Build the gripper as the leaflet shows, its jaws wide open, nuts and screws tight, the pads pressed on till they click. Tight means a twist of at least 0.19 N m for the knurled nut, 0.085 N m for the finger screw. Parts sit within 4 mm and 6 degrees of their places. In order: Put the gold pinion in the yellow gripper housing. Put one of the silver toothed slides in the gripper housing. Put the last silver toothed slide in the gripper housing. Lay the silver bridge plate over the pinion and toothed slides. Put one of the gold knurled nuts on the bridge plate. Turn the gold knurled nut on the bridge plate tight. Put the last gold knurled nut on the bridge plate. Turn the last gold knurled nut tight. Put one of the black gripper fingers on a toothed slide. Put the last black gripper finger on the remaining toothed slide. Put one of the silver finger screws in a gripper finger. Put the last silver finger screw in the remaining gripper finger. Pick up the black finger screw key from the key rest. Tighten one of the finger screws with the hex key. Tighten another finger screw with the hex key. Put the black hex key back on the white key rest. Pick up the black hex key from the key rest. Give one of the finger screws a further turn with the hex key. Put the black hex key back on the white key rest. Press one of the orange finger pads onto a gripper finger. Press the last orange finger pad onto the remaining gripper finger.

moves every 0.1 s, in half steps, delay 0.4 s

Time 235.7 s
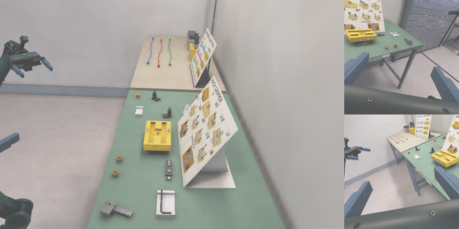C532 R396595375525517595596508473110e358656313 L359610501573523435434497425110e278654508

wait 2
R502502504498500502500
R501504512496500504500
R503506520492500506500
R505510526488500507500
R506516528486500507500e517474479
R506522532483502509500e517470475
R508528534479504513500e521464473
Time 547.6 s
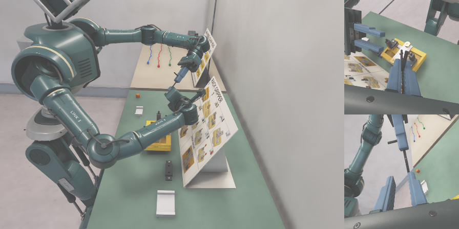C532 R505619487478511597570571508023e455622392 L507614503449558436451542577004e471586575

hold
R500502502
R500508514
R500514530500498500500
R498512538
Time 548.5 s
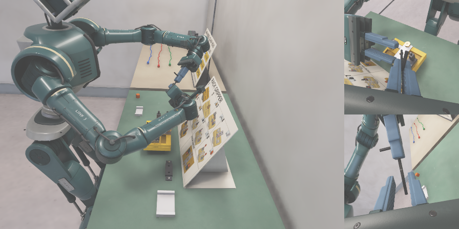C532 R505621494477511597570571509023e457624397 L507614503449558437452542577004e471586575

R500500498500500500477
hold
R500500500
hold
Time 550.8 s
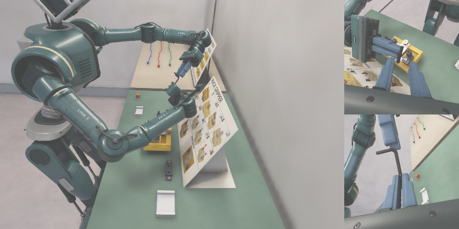C532 R505621498477511597570571508004e459624400 L509610510450559437448538577026e470583578

R498508456470504522500 L454522562522472506500
R498510454472506522500 L454524562520472506500
R498510454472508522500 L454526560518472504500
R498510454470510522500 L452528558518470504500
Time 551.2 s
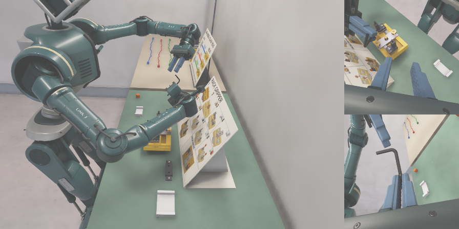C532 R505622492478522595561579496004e459618393 L500612526461569439431521569043e456579599

R498510454470510522500 L452530558518468504500
R498512454472512522500 L454534558516468504500
R498514454472514520500 L454536556516468504500
R498512454472514520500 L454538554514468504500
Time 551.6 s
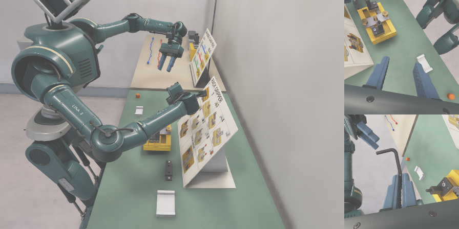C532 R505624483478536591548585478004e458612388 L491617538470576443418510556043e444579609

R496512454472514520500 L454538552512468502500
R496514454472516518500 L456542552512468502500
R496514452472516518500 L456544550512468502500
R498514452472518518500 L456548548510466502500
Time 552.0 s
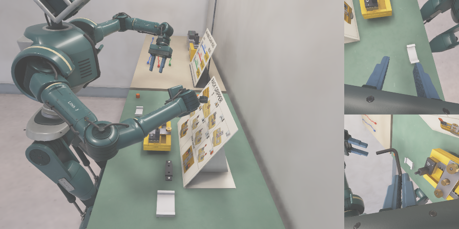C532 R504626472479551583530584456004e456605382 L480624551482583447406501534043e427581619

R498516454472518516500 L458550548508464502500
R496516454472520514500 L460552546508466500500
R496516452472520514500 L462556544508466500500
R496514454472520514500 L464560540506464500500e428504489
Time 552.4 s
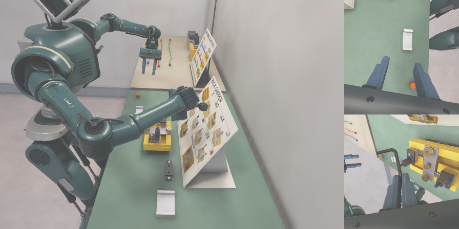C532 R503629462480565574511576436004e454600378 L470633562493587451400498510043e408584623

R496516454472522514500e490476488 L466562538504464498500e434504487
R496518454474524512500 L470564534504466498500e442498488
R496518454474524510500 L474566528502466498500e458492490
R498520454472524510500 L478560522502470498500e472494490
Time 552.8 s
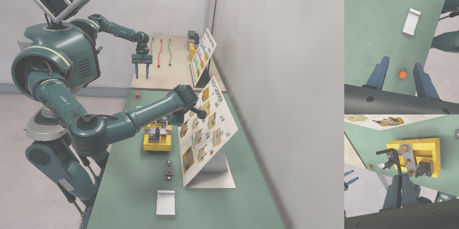C532 R502633451482577562492561421004e452595374 L461645572505590457402497482043e390585623

R498518454472524508500 L486546516502478498500e482498494
R496518452474526506500 L492530508500486498500
R496518454474526506500 L496514504
R496520454474526506500 L500502502500498500500
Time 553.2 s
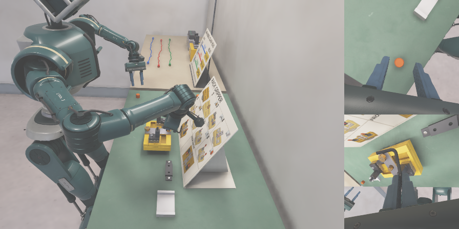C532 R501636441484586548472543414004e449591372 L455660580518591462410499456043e378585621

R498522456474526504500
R498522456476528502500
R496522456476528502500
R496522456474528502500
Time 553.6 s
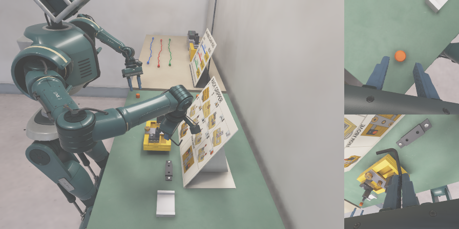C532 R501640431487594533452523415004e447589370 L453667582523590464416500446043e375585620

R496524456474528500500
R496524458476528498500
R496526458476528496500
R496528458476528496500
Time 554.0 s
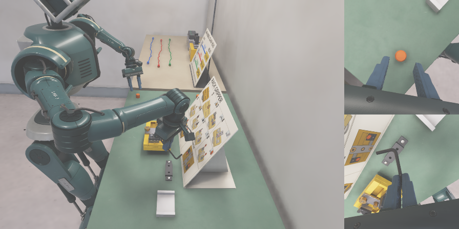C532 R500646419490598515433505426004e444588368 L453667582523591464416500446043e375585620

R496528460476528494500
R498528462476528494500
R498528464478528492500
R498530464478528490500
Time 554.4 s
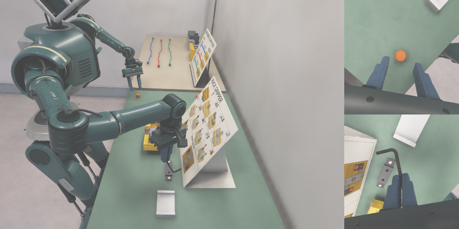C532 R499651411493600500420495440004e443588367 L453667582523591464416500446043e375585620

R496532464478528490500
R498534468478528490500
R498536472478526488500
R498534474478526486500
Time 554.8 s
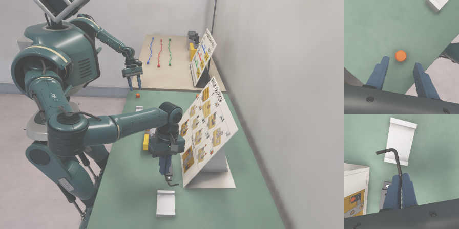C532 R498657402496599484409490461004e442590366 L453667582523591464416500446043e375585620

R498532476480524486500
R498532482484518488500
R500530488490512492500
R500522494494508496500e508504506
